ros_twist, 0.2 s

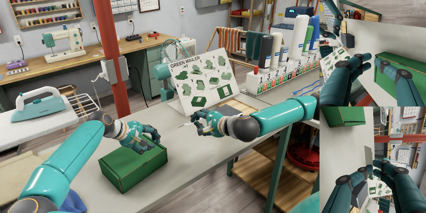R 599 -3 199, 91 16 -38, 37 8 92, 0, tips 0 -7 144, 12 7 146, -12 6 146. L 590 176 174, 22 -68 -70, -22 66 -71, 5, tips 0 12 145, 12 -11 147, -12 -11 147. Base. Camera -20 340 674, 83 -27 -49, -36 -93 -9

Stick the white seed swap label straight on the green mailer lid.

right_twist: {linear: {x: 0.000, y: 0.000, z: 0.000}, angular: {x: 0.00, y: 0.00, z: 0.00}}
right_gripper: {position: 0.000}
right_thumb: {thumb_x: 0.000, thumb_y: 0.000, thumb_z: 0.000}
right_index: {index_x: 0.000, index_y: 0.000, index_z: 0.000}
right_middle: {middle_x: 0.000, middle_y: 0.000, middle_z: 0.000}
left_twist: {linear: {x: 0.000, y: 0.000, z: 0.000}, angular: {x: 0.00, y: 0.00, z: 0.00}}
left_gripper: {position: 0.005}
left_thumb: {thumb_x: 0.000, thumb_y: 0.000, thumb_z: 0.000}
left_index: {index_x: 0.000, index_y: 0.000, index_z: 0.000}
left_middle: {middle_x: 0.000, middle_y: 0.000, middle_z: 0.000}
cmd_vel: {linear: {x: 0.000, y: 0.000}, angular: {z: 0.00}}
